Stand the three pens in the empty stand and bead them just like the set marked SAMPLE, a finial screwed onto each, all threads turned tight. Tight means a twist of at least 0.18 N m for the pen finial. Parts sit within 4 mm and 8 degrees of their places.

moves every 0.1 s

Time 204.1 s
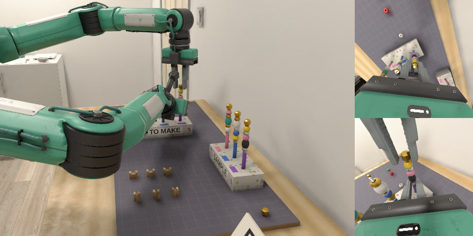C521 R503588508535541584592501461013e461555372 L501569508501600499590498457023e419515555

L499499500500500500477
hold
hold
hold
hold
hold
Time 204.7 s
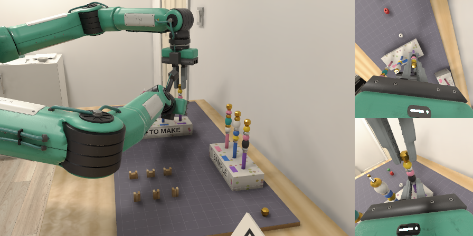C521 R502588508535542584592500461013e461555372 L501569508501600499590498457015e419515555

R499499498501500500500 L499499499500509500500
L499499499501518499500
L499499500501522499500
L499499500501522500500
L499499499500522500500
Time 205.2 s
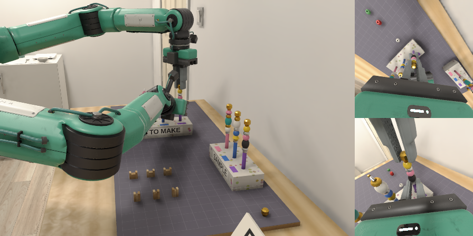C521 R502588508535541584592501461013e461556372 L501569508501600500572499430014e420516555

L498499499500521500500
L498499499500516500500
R499499499500500500500 L499499499500497500500
hold
hold
